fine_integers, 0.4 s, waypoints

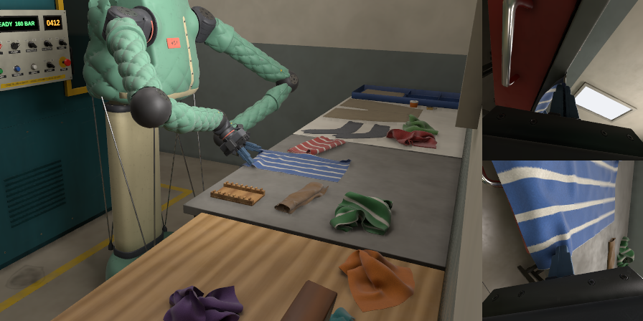R 535 -65 817, 70 10 -71, 70 10 71, 0. L 466 123 808, 98 -19 -4, 8 23 97, 2. Base. Camera 1350 -1549 1393, -47 82 -32, 86 51 2
53455,-6481,81656,16511,18962,7821,0,46613,12338,80790,11533,12178,8664,191,0,0,0

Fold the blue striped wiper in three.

53772,-6461,82540,16512,18959,7808,0,46623,12328,80793,11531,12175,8666,110,3,-2,1
